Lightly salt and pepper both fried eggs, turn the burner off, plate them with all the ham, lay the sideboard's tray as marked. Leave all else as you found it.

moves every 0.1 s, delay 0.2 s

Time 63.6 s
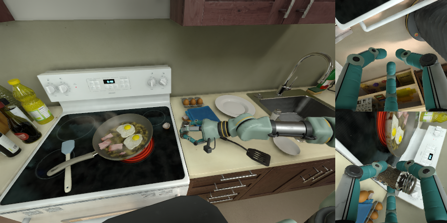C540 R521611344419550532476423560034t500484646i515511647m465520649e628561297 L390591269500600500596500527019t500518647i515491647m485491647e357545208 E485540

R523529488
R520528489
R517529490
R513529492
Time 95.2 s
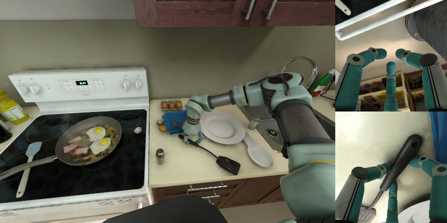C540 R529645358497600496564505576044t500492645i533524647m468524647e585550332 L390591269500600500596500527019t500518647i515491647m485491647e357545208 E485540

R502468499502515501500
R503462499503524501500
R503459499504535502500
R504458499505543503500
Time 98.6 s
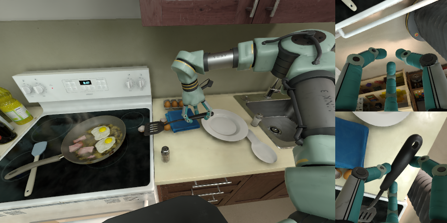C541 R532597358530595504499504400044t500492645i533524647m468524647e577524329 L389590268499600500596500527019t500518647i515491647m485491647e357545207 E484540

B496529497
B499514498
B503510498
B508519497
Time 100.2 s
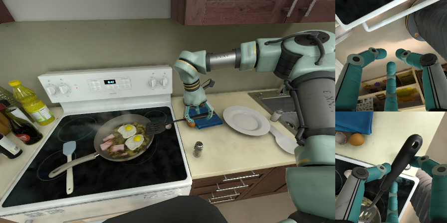C540 R533597359530595504499504400044t500492645i533524647m468524647e576524328 L390590268499600500596501527020t500518647i515491647m485491647e354544208 E485540

hold
hold
hold
hold
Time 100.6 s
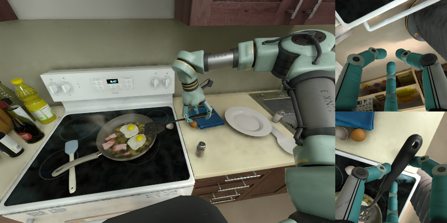C540 R534596359531595504499505400044t500492645i533524647m468524647e580524329 L391591269501600500596499527020t500518647i515491647m485491647e359545208 E485540

hold
hold
R499498499 Lt500483496
Lt500475487
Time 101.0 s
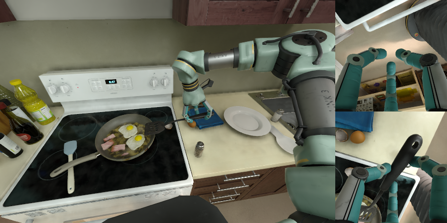C540 R533596359531595504499505400044t500492645i533524647m468524647e578524329 L390591268500600500596500527020t500518647i515491647m485491647e356545208 E485540

R502499499 Lt500472480
L503498499t500475476
Lt500480476
Lt500484480
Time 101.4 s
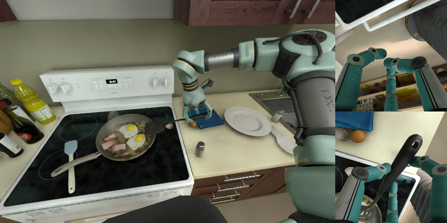C540 R534596359531595504499505400044t500492645i533524647m468524647e579524329 L391591269500600500596500527014t500490631i515491647m485491647e357545208 E485540

Lt500492484
Lt500497492
Lt500500496
Lt500501497
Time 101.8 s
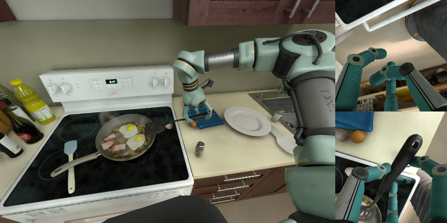C540 R533596359531595504499505400044t500492645i533524647m468524647e578524329 L391591269500600500596500527027t500472606i515491647m485491647e357544208 E485540

Lt500501497
Lt500501496
Lt500500497
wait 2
R498495499500501498500 L504500504500501500500
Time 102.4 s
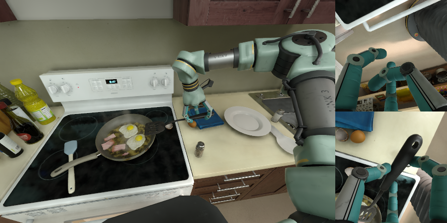C540 R533596359531595504499505400044t500492645i533524647m468524647e578524329 L391591269500600500596500527026t500472600i515491647m485491647e357544208 E485540

R493491499499501495500 L507503511500501499500t500500501
R485483500498502489500 L513509525500503497500t500500502
R477477502496503483500 L519514537501504496500
R469470503496505477500 L525519550501505494500t500500502
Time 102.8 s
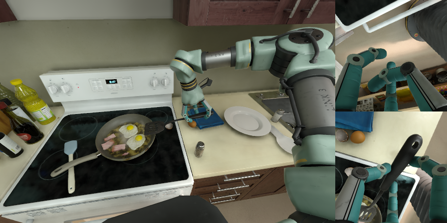C540 R532595359534594503498504400044t500492645i533524647m468524647e576523329 L392591271501600500597499526026t500472600i515491647m485491647e357543209 E485540

R463466503495506473500 L529522558501505493500
R461469502495506472500 L531524563501506493500
R461477501496505473500 L533525564502506493500
R464493500497503476500 L534525565502506493500
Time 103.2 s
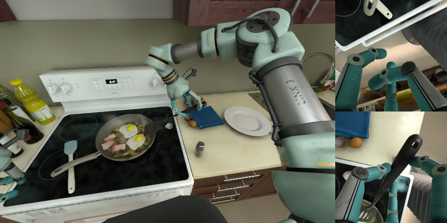C540 R523585360558582496493500400044t500492645i533524647m468524647e552516329 L400598287507600500598493521026t500472602i515491647m485491647e358538225 E485540

R467507500498502479500 L535524565502506492500e521507568
R473518500499500484500 L535524565502506492500e525511567
R479522500500500488500 L535524565502506493500e527513562
R488521499 L534525565502506493500
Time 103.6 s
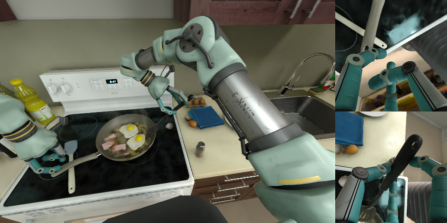C540 R511583360578562490489498401044t500492645i533524647m468524647e520518324 L411607309515599500598485514026t500472603i515491647m485491647e364538248 E485540

R495517498500500496500 L534524565502506493500
R500511498 L533525565502506493500
R501506497 L533524564502506493500
L532525562502506493500
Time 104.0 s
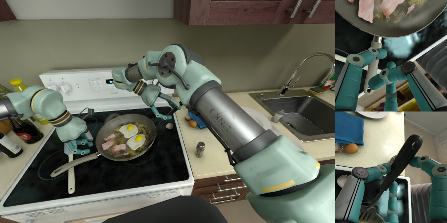C541 R506590360583555490489499401044t500492645i533524647m468524647e508530322 L422616331524597499597477507026t500472602i515491647m485491647e373543268 E485540

L531526558502506493500
L528530548502505495500
L523533536501504496500
L517535521501502498500
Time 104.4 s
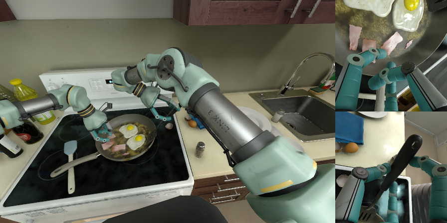C541 R506591360583555490489499401044t500492645i533524647m468524647e508532323 L431623349531595499595469501026t500472603i515491647m485491647e388552286 E485540

L512533509
L507528502
L504521499
L502513499
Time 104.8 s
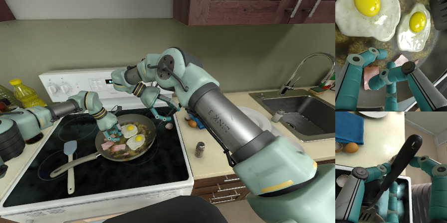C541 R506591360583555490489499401044t500492645i533524647m468524647e507532322 L438636359534594498594466497026t500472602i515491647m485491647e399561294 E485540

L502507499
L502503499
hold
L501499498m501500500
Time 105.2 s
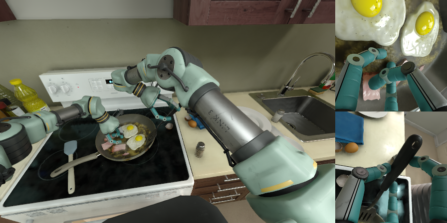C541 R506591360583555490489499401044t500492645i533524647m468524647e508532323 L438641360534594499594466497026t500472603i515491647m485491647e401565294 E485540

Li499500500
hold
Li499500501
hold
Li500500501
R504499498 L502499498i502499501
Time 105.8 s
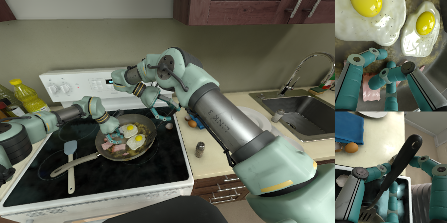C541 R506591360583555490489499401044t500492645i533524647m468524647e507532323 L438642360534594499594466497024t500472603i514492647m486491647e401566294 E485540

Li503498500m499500500
Li504498500
L502499498i504497500
Li504497500
Li503498501
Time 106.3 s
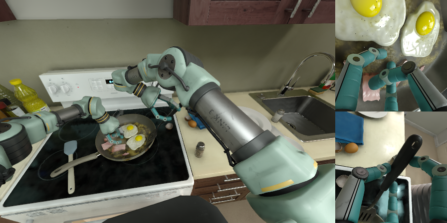C541 R506591360583555490489499401044t500492645i533524647m468524647e508532323 L438642360534594499594466497026t500472602i515491646m485492646e400566294 E485540

Li501499502m499499501
R504501498500500501500 Li499500502
R506504498500500503500 Li497501502
R510510498500500507500 Li496501502m501500500
R509510498501500508500 Li496501501
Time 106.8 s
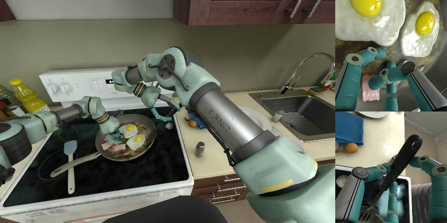C541 R506591360583555490489499401044t500492645i533525647m468524647e508531323 L438642360534594499594466497027t500472602i517491647m485491647e400565294 E485540

R507507498 Li497500499
Li500498498
R501500498500500500500 Li506495499
Li505498499m499500500
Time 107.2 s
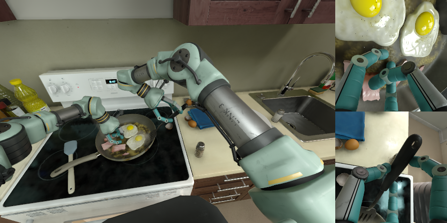C541 R508594360579561491489499401044t500492645i533524647m468524647e515531326 L438642360534594499594466497023t500472603i512493648m485491647e400565294 E485540

Li503500500m498500500
Lm497499500
R502499498500500500500 Li500501501m497498500
R505504498500500504500 Li500501502
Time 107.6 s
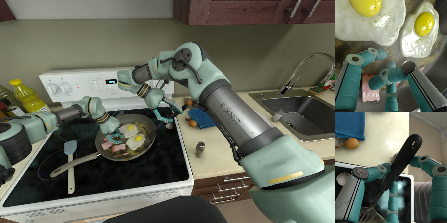C541 R508594360578561491489499401044t500492645i533524647m468524647e515531326 L438642360534594499594466497026t500472602i515491646m486492646e400566294 E485540

R508511498500500508500 Li499501502m499497501
R513522498500500515500 Lm500499501
R516532498501500521500 Li500499501m502500501
R517539498501500525500 Li501497500m503502500
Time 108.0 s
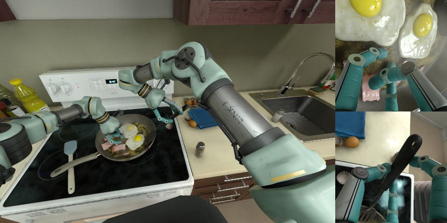C541 R509596360576564491489498401044t500492645i533524647m468524647e519531328 L438642360534594499594466497026t500472603i515493647m483490646e401565294 E485540

R515542498501500526500 Li501496499m504502500
R509541499501500524500 Li502495498m504502500
R501538499501500522500 L500499498i503495498m501501500
R493533499501500519500 Lm498499500
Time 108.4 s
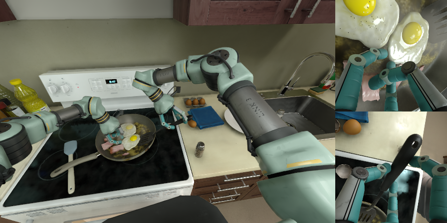C541 R513608360557582491490496401044t500492645i533524647m468524647e539537335 L438642360534594499594466497024t500472602i514492647m486492647e400566294 E485540

R486529499501500516500 Li501501501m495498500
R482523499501500512500 Li499503501m493497499
R484515499500500508500 Li498505502m493496499
R490507499 Li496507501m498499500
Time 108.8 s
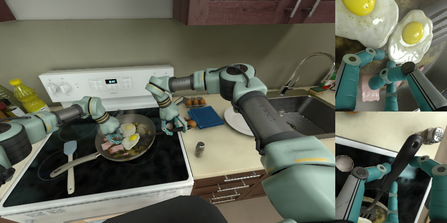C541 R511621360536593492491495401044t500492645i533524647m468524647e553547337 L438642359534594499594466497027t500472602i516488645m486492646e400566294 E485540

Li495507501m502501501
Li497504501m504502501
Li500498500m507503501
R499499499 Li502496499m508502501
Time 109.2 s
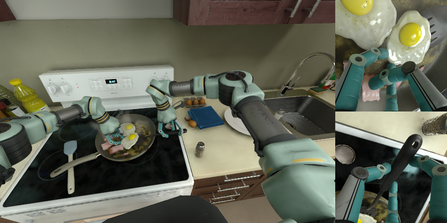C541 R507625360530595492492494401044t500492645i533524647m468524647e553551337 L438642359534594499594466497026t500472602i513495647m482490646e400565294 E485540

R496501498500500501500 Li503496499
R492503498500500502500 L500499498
R490504498501500503500 L500498498m498498499
R492503499501500504500 L499497498i501499500m492496499
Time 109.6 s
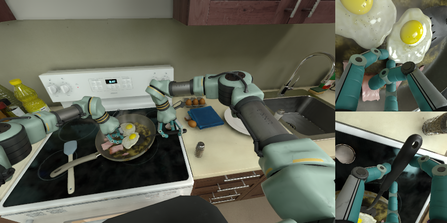C541 R507625360530595492492494401044t500492645i533524647m468524647e552552338 L438642359534594499594466497021t500472602i513494647m488493647e400565294 E485540

R497502499501500505500 L499493498
R502502499500500506500 L497488498t500500499m495499500
R506501498500500508500 L496481498m499501500
R508499498500500510500 L493475498t500499500m501501500
